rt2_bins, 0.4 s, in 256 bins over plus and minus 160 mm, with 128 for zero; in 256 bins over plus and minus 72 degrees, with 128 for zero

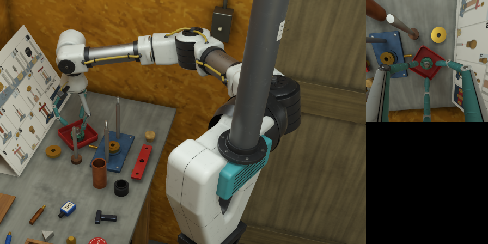R 690 -202 892, 0 0 -100, 99 -11 0, 55, tips 0 -34 199, 29 17 199, -29 17 200. Base. Camera -365 636 2078, 45 -60 -66, -76 -65 8

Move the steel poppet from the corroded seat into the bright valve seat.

0 128 128 111 128 128 128 203 128 135 128 121 124 127 135 124 127 128 128 128
